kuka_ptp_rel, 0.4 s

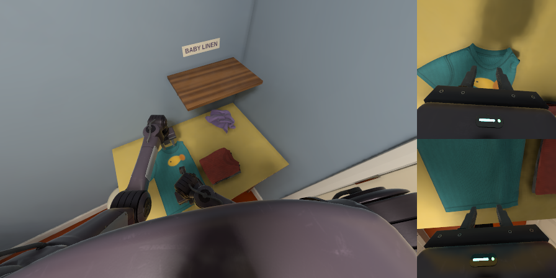R joints -6 8 -55 104 10 -94 29, 269 41 66, -1 2 -100, 28 -96 -2, 45. L joints 26 -4 -8 61 -2 -88 28, 577 140 66, -1 0 -100, 29 -96 0, 45. Torso joints 867. Base. Camera 125 -12 766, 54 -10 -83, -18 -98 0

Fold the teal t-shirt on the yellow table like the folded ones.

R: PTP_REL {A1 5.46, A2 -5.56, A3 -8.38, A4 -7.36, A5 1.67, A6 -1.04, A7 6.42}
L: PTP_REL {A1 -4.61, A2 2.81, A3 5.27, A4 6.76, A5 -2.27, A6 -1.92, A7 -3.68}
